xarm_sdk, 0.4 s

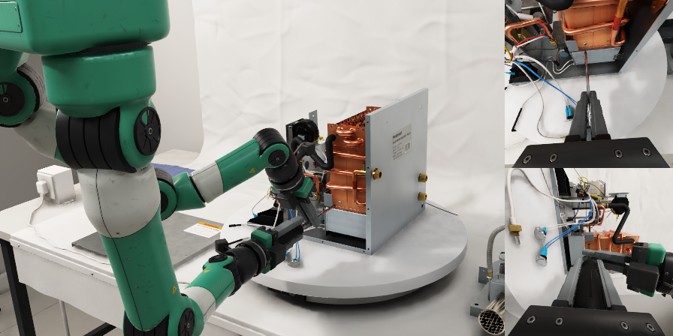R 476 23 179, 97 25 0, 3 -12 99, 28. L 531 36 176, 54 14 -83, 26 -97 0, 5. Base. Camera -274 -864 689, 56 77 -30, 80 -60 -6
right.set_servo_cartesian([476.3, 23.2, 178.7, 90.0, -7.0, 104.7])
right.set_gripper_position(297)
left.set_servo_cartesian([531.4, 36.0, 176.4, 179.9, -34.1, 15.2])
left.set_gripper_position(52)
base.move(0.0, 0.0, 0.0)

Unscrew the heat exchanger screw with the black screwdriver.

right.set_servo_cartesian([478.3, 23.6, 178.6, 90.0, -7.5, 104.6])
right.set_gripper_position(3)
left.set_servo_cartesian([530.0, 35.7, 176.4, 179.8, -34.2, 14.7])
left.set_gripper_position(296)
